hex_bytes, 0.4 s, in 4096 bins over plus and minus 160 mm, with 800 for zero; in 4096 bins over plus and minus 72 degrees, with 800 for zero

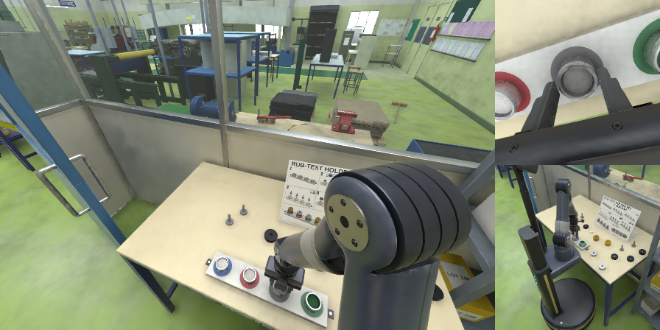R 112 693 246, 0 100 0, 93 0 -37, 48. Base. Camera 753, 0 61 80, 100 0 0

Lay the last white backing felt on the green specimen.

8437FA7C18008008008FF800800800
